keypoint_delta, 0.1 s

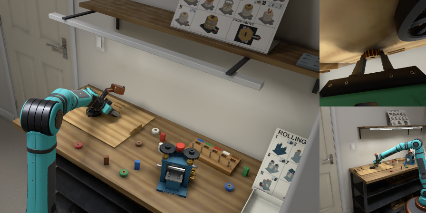R -167 983 1464, 60 67 44, -59 0 81, 40. Base. Camera 1014, 5 53 85, 100 -9 0

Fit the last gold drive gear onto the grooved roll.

R524467489485513502498512487 B500500500
